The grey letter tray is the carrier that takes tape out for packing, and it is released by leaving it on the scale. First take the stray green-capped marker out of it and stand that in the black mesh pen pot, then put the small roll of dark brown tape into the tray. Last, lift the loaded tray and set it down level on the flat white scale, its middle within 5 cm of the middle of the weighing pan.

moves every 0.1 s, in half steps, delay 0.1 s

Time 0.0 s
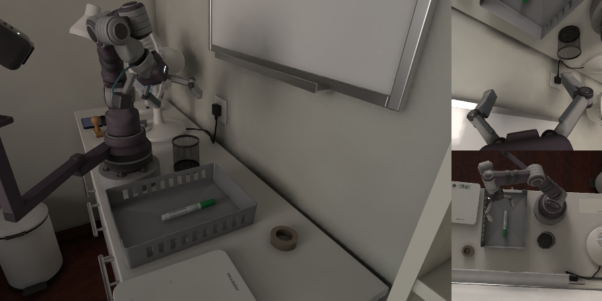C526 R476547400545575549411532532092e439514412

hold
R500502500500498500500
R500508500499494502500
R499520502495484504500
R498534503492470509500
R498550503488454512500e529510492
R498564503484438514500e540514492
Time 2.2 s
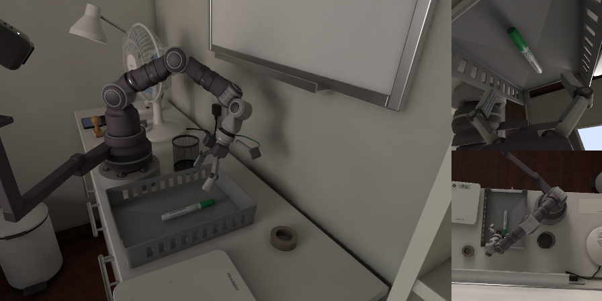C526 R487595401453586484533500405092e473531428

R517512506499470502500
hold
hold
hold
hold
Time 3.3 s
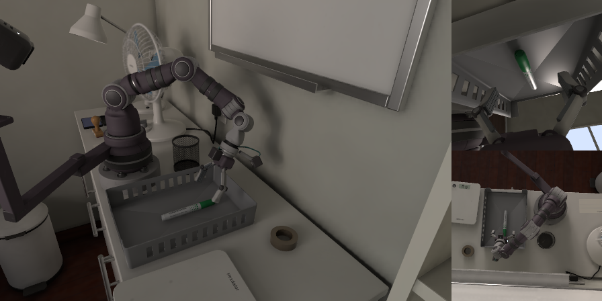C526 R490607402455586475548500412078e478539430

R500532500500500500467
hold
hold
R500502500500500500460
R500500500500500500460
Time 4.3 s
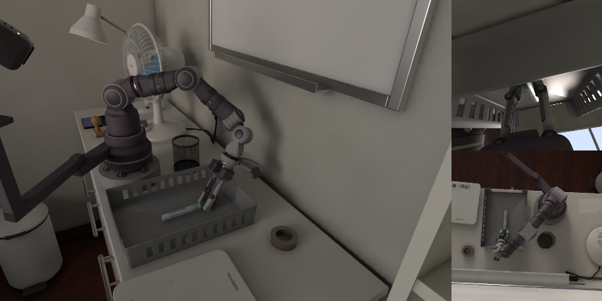C526 R490612402454586475548500412017e478542430

hold
R500482500
R501462503502500497500
R503432514508500484500
R507412527516498470500
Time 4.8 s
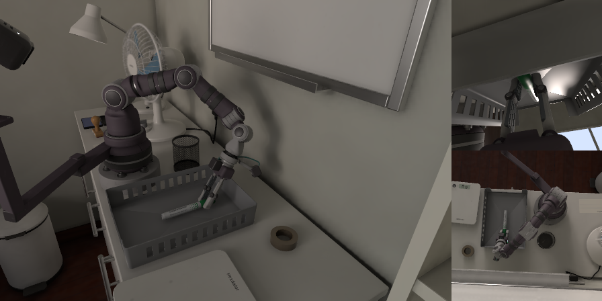C526 R490610402455586475548500412017e478540430

R509404543526496453500
R511406551534490441500
R511414556540480435500
R511420558542468434500
R512426561545460438500
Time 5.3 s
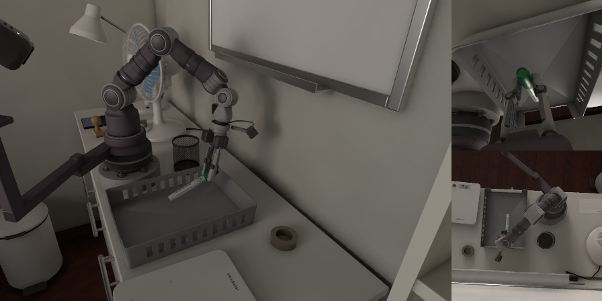C526 R492591411488599493553500415017e458515427

R512428561547456442500
R513430564550456444500
R513430564554454446500
R510430565556454450500
R507430565559454454500
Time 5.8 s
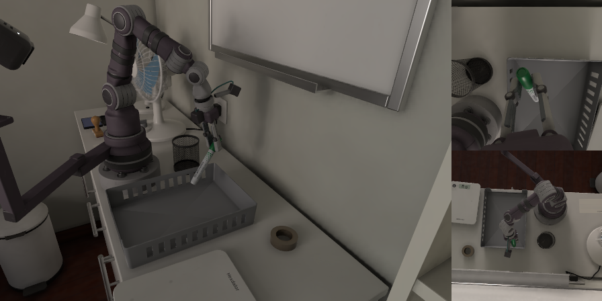C526 R494578423523594527575501434017e445510426

R502432567564454457500
R496434568565452462500
R482432571564450469500
R465434577560444475500e504526444
R433444576544436485500e490516459
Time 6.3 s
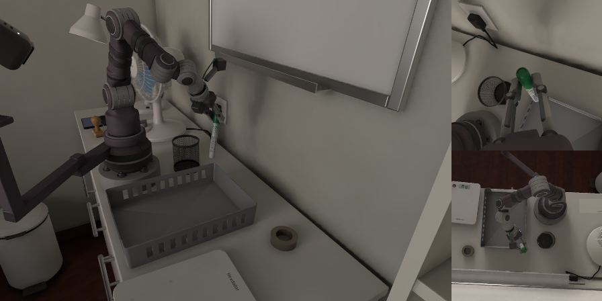C526 R494566435530569565591501458017e446512419

R402460572526430492500e477504477
R387480555512438496500e469492500
R391498537503452499500e470486515
R422506520502470501500
hold
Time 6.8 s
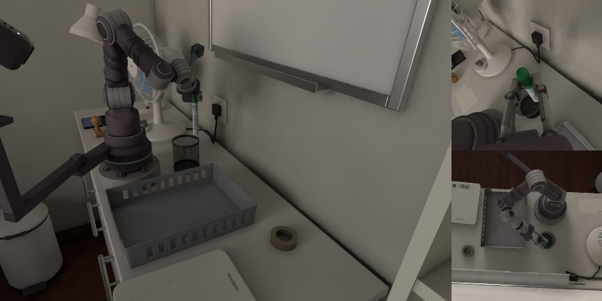C526 R477559448503554584600500496017e442512416

hold
hold
hold
hold
R500528500
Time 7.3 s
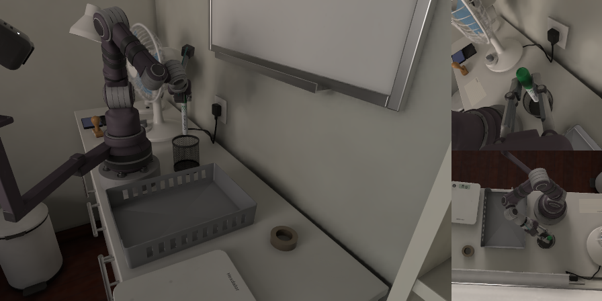C526 R472559449497554584600500503017e441511417

R501558498
R501592498
R498612499
R497616498
R496606500
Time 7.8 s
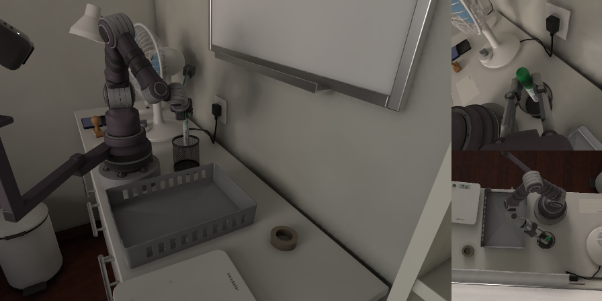C526 R472575449497552585600500503017e446516412

R497586498
R498564499
R498538499
hold
hold
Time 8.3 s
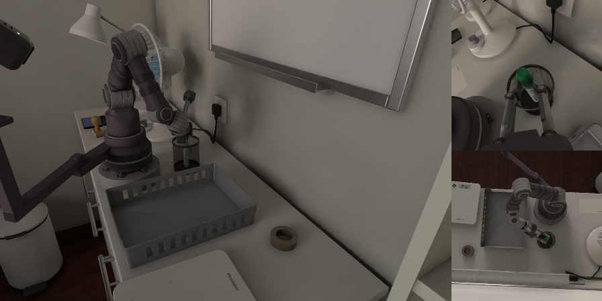C526 R472587449497553584600500503017e452522407

R500502500
hold
hold
R500500500500500500523
hold
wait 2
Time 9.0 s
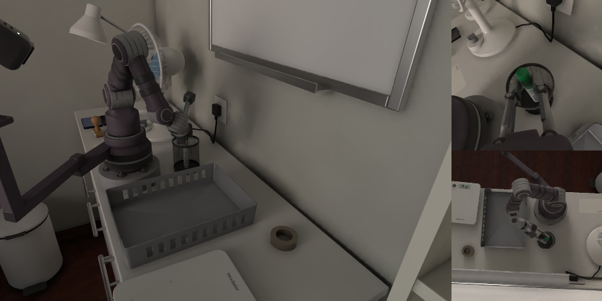C526 R472588449497554584600500503022e452522407

hold
hold
hold
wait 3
R503478480
R507456458
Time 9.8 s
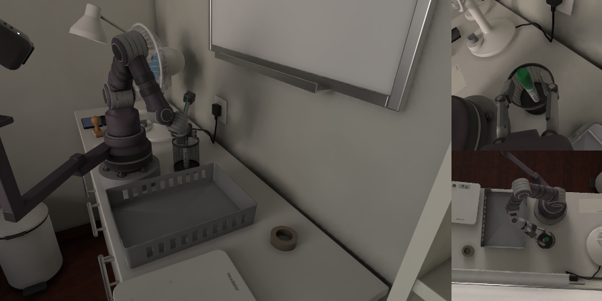C526 R472588449497554584600500503040e452522407

R519440427496506502500
R533440403490514508540
R553454387476536520540
R570474381464558532540
R585494381455578538540
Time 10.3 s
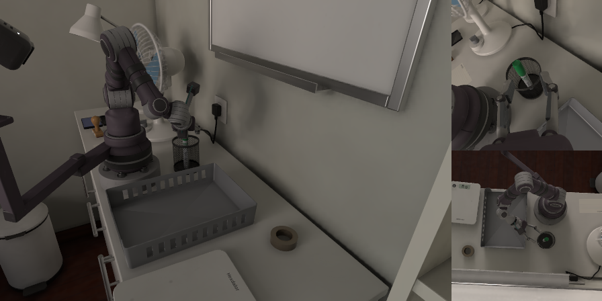C526 R476578436500557582600504497040e446520406

R593510381455592538537
R599524384459600533500
R600534385460604527500
R598542386464608520500
R596548388467610515500
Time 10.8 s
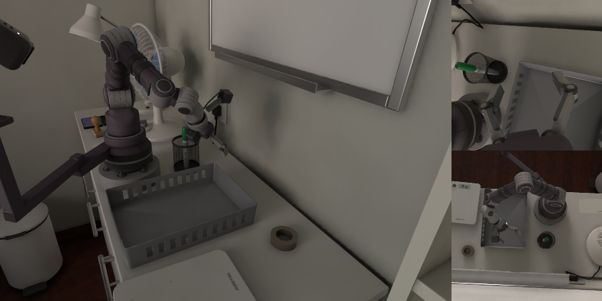C526 R496581411526582551574518435081e449520407

R594554388473614507500
R594560388475614499500
R593564390477614491500
R589564393479612485500
R580560403482600480500
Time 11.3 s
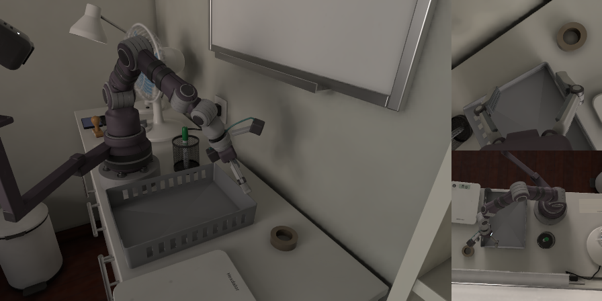C526 R514592390546588509509506401082e458527406

R566550418486586477500
R543534444490558482500
R523520470
R510508487
hold
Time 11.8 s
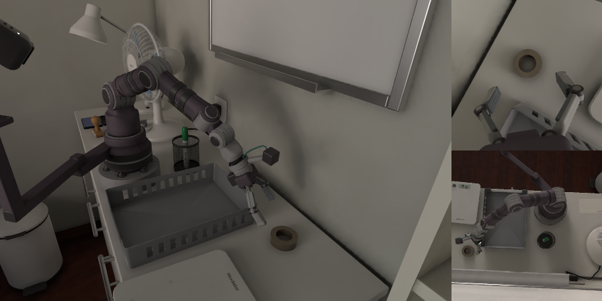C526 R525600378553582480465500406082e464535406

hold
hold
R513522494
R528544489
R537562485
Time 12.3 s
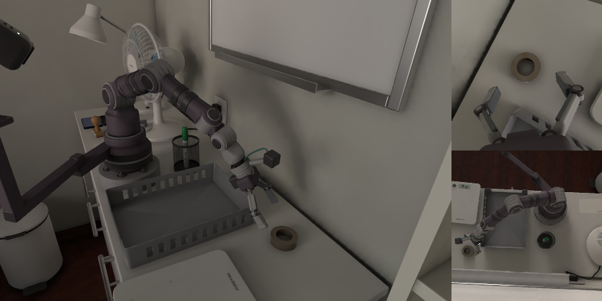C526 R526601377553582479464500407082e465535406

R540564485
R536556487
R528544489
R518528494
hold
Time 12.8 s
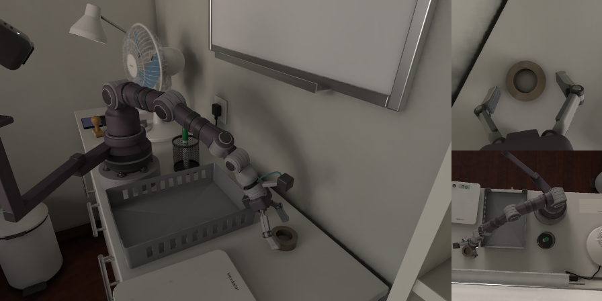C526 R533613375553582479464500407082e471554407

hold
R501502498500500500470
hold
hold
R500500500
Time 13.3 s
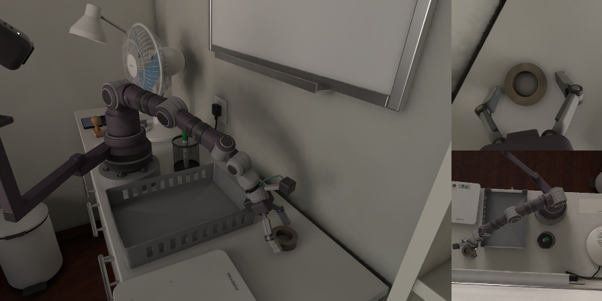C526 R533613375553582479464500407074e471556408

hold
hold
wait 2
R500500500500500500493
hold
hold
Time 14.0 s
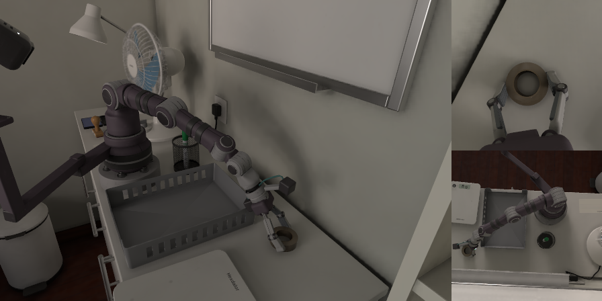C526 R533613375553582479464500407058e471556408

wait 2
R497482501
R495462501
R482430506
R466404514500496500500
R444388522500492500500
R426384530500488500500
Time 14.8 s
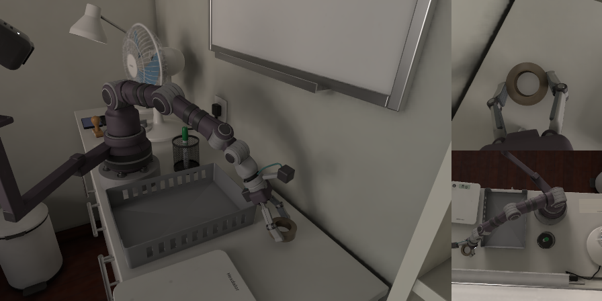C526 R530603376554582479464500407058e467539406

R406394534502486501500e411374511
R392414542502484501500
R378452547501482503500
R373492551499482502500
R373534551500484500500
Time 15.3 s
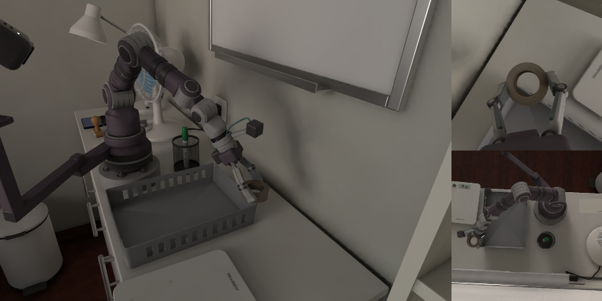C526 R511585382555582485474500404058e450518410

R379562548502484501500
R395572541502486501500
R414568534502488501500
R444548522
R469528512
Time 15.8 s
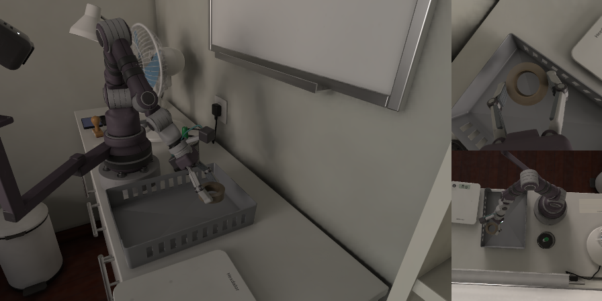C526 R492595390556582490483500402058e443517409

hold
hold
hold
hold
R500522500
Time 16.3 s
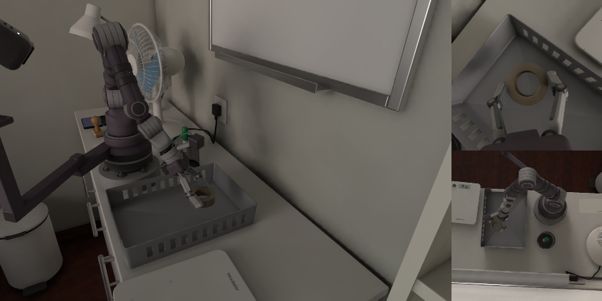C526 R488599391556582491484500401058e443518407

R500544500
R500562500
R500566500
R499558502
R499546502
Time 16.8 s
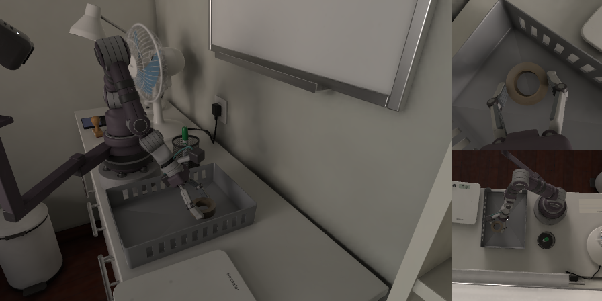C526 R488609391557582491484500401058e445526401

R499528502
hold
R500506500
hold
hold
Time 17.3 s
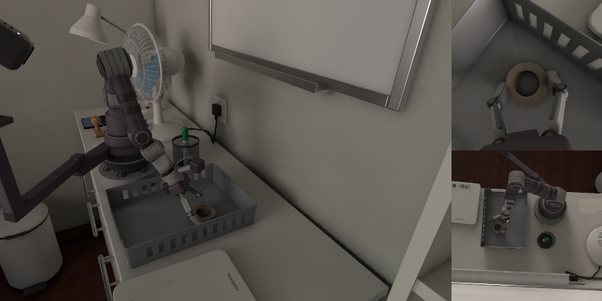C526 R488612392556582491484500401058e446529399

hold
R500500500500500500517
hold
hold
hold
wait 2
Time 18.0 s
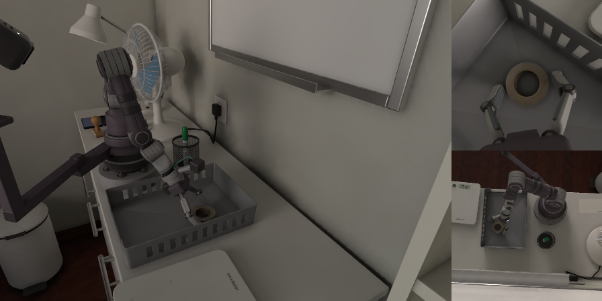C526 R488612392556582491484500401075e446529399

hold
hold
R500470500
R502436501500504500500
R506396501501520505500
R513376506504540512461
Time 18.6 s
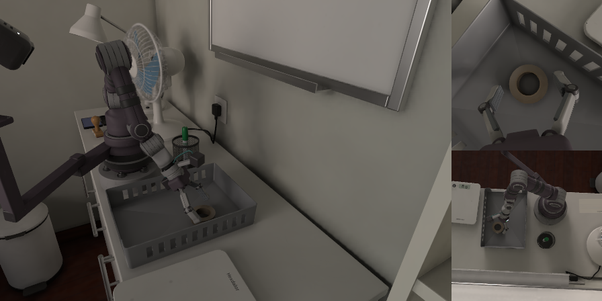C526 R488605392556582490482500402075e445522404

R532378520506564518500
R555398536503584518500
R583442553499598513500
R602484567495602509500
R600518570491596504500
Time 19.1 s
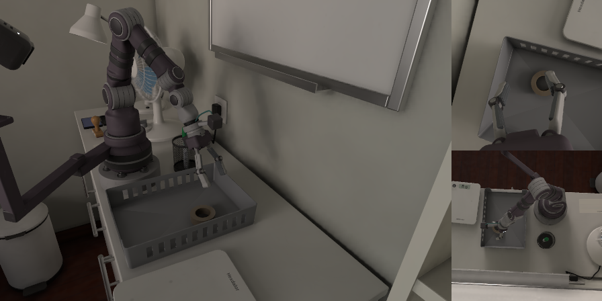C526 R499589398534588468436496423046e451513422

R586532566490582501500
R554528547491556499500
R527518528494532499500
hold
hold
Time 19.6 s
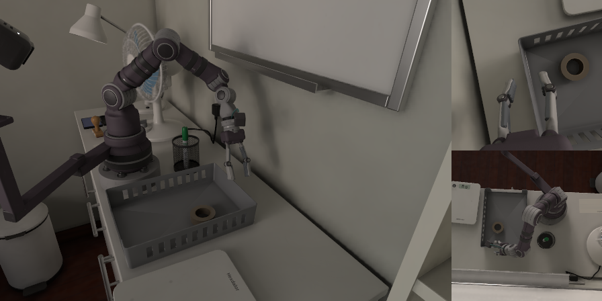C526 R510593407519586453412493452036e468523427

hold
hold
R498524499
R498548499
R497568498
R497572498
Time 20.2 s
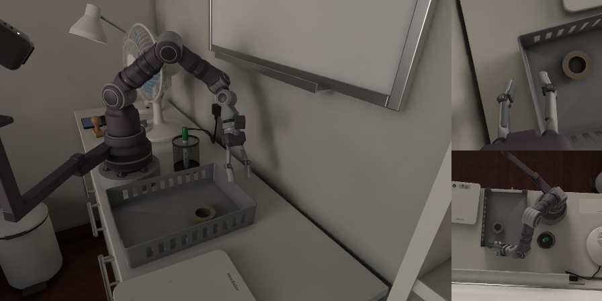C526 R510597407518586453412493453036e470526427

R496562500
R496550500
R497532501
hold
R500506500
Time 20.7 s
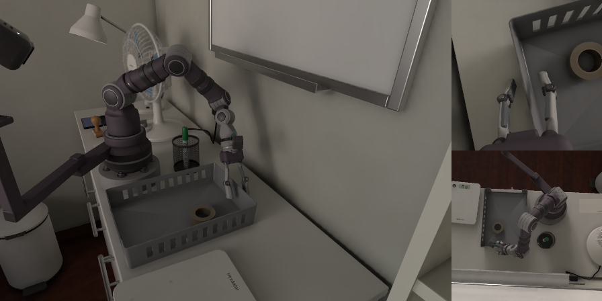C526 R509607407518586453412493453036e473531426

R500502500500500500464
hold
hold
hold
hold
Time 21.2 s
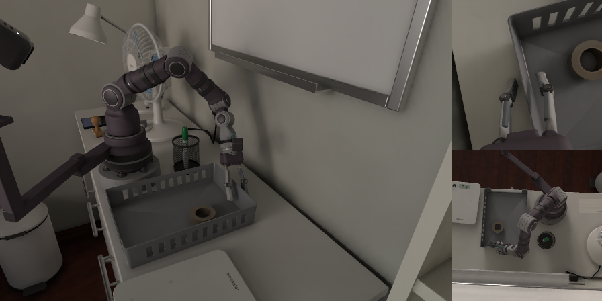C526 R509608407519586453412493453027e473532426

hold
hold
hold
hold
hold
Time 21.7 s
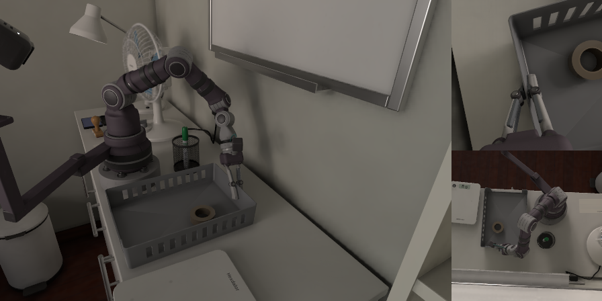C526 R509608407519586453412493453003e473532426

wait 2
R500490500499500502500
R500478500
R498460499500500504500
R498444499498500508500
R498434499
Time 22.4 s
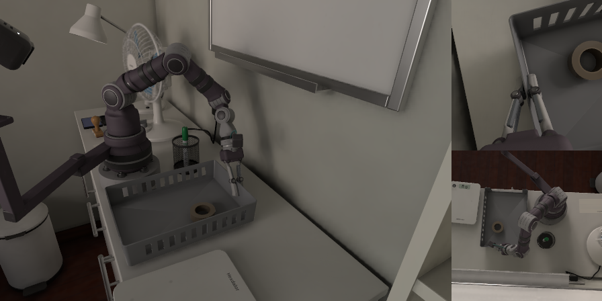C526 R509604407518587453412492453003e472529426

R500432500
R500450500
R500470500
hold
hold
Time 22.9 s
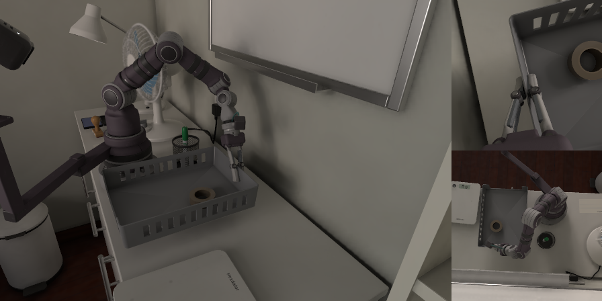C526 R510595407517586453412491453003e468524428

R497498501498500503500
hold
R497498501497498505500
R498498499497490505500e496500491
R499498497497478505500e491494485
R497500493498466503500e481486481
